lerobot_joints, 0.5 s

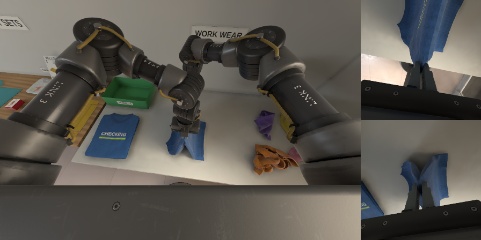R joints 96 -3 -117 56 -70 21 -20, 622 -56 272, 0 0 -100, -13 -99 0, 8. L joints 99 -6 -107 111 -70 2 18, 379 -22 272, 0 0 -100, -13 -99 0, 6. Torso joints 883. Base. Head 0 56. Camera 122 0 787, 56 0 -83, 0 -100 0
{"right_j1.pos": 96.5, "right_j2.pos": -3.5, "right_j3.pos": -117.3, "right_j4.pos": 56.5, "right_j5.pos": -69.7, "right_j6.pos": 20.6, "right_j7.pos": -20.2, "right_grip.pos": 7, "left_j1.pos": 98.5, "left_j2.pos": -6.0, "left_j3.pos": -107.1, "left_j4.pos": 110.6, "left_j5.pos": -70.1, "left_j6.pos": 1.7, "left_j7.pos": 17.9, "left_grip.pos": 6, "t1.pos": 883.3, "forward.pos": 0.0, "left.pos": 0.0, "turn_left.pos": 0.0, "pan.pos": -0.1, "tilt.pos": 56.0}

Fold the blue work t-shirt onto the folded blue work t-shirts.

{"right_j1.pos": 103.0, "right_j2.pos": -5.8, "right_j3.pos": -120.0, "right_j4.pos": 54.8, "right_j5.pos": -71.1, "right_j6.pos": 28.5, "right_j7.pos": -20.4, "right_grip.pos": 5, "left_j1.pos": 107.7, "left_j2.pos": -3.8, "left_j3.pos": -105.2, "left_j4.pos": 113.3, "left_j5.pos": -68.0, "left_j6.pos": 10.0, "left_j7.pos": 19.0, "left_grip.pos": 0, "t1.pos": 880.1, "forward.pos": 0.0, "left.pos": 0.0, "turn_left.pos": 0.0, "pan.pos": 0.0, "tilt.pos": 55.9}
